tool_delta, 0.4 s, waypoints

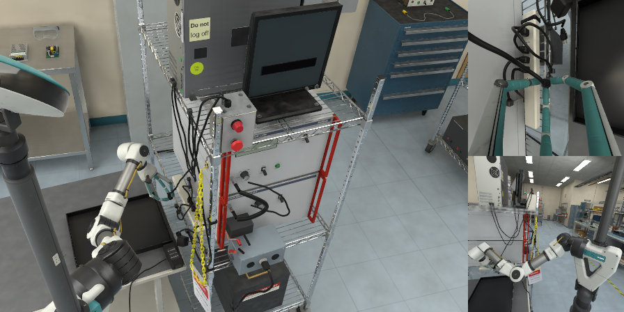R -196 1520 1386, 55 83 -5, -81 55 18, 16, tips 0 -16 197, 13 9 199, -10 6 197. Base. Camera 1608, 4 67 74, 100 -6 0

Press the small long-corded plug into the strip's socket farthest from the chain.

R495500502495507500512t500525490i465476480m531482484 B500500500
